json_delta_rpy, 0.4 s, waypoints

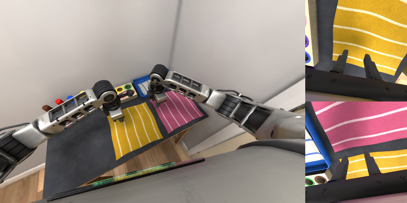R 424 -99 842, 7 1 -100, -97 -23 -7, 39. L 378 98 841, 7 1 -100, -97 -23 -7, 39. Base. Head -12 55. Camera 111 -15 1313, 56 -12 -82, -21 -98 0

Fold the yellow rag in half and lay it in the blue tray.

{"right": {"position": {"x": -48.7, "y": 34.8, "z": -30.7}, "rotation": {"roll": -0.5, "pitch": 3.5, "yaw": -0.5}}, "left": {"position": {"x": -46.6, "y": 36.3, "z": -30.2}, "rotation": {"roll": -0.7, "pitch": 3.3, "yaw": -1.0}}, "head": {"pan": -0.1, "tilt": 0.0}}
